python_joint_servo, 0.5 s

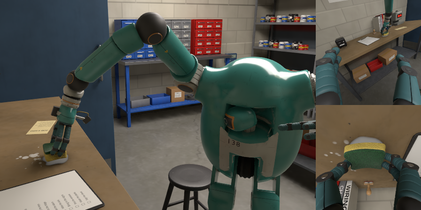R joints 145 38 129 106 80 39 27, 409 -607 46, 28 -27 -92, 70 71 0, 73, tips 0 -50 146, 12 41 147, -12 39 147. L joints 31 52 11 136 -77 54 -128, 398 113 187, 32 -94 -13, -92 -27 -29, 126, tips 0 75 145, 12 -74 147, -12 -74 147. Torso joints 438. Camera 1155 8 446, -91 -31 -27, -32 95 -1
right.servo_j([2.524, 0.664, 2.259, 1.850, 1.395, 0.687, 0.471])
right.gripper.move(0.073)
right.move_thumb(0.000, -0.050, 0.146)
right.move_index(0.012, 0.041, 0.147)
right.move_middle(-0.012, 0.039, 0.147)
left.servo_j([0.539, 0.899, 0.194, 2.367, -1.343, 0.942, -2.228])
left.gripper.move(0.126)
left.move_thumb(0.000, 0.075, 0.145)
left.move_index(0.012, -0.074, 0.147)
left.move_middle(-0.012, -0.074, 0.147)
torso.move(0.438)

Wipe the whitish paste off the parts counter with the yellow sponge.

right.servo_j([2.498, 0.686, 2.299, 1.853, 1.444, 0.655, 0.422])
right.gripper.move(0.059)
right.move_thumb(0.000, -0.046, 0.146)
right.move_index(0.012, 0.037, 0.147)
right.move_middle(-0.012, 0.037, 0.147)
